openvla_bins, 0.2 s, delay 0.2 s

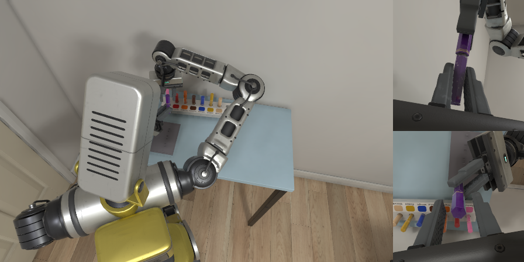R -110 -128 932, -4 55 84, -99 11 -12, 36. L -114 -94 981, 73 -56 -39, 33 79 -52, 15. Base. Camera 999, 3 -55 -84

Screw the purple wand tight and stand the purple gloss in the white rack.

128 128 128 128 128 128 25 128 128 128 128 128 128 0 128 128 128
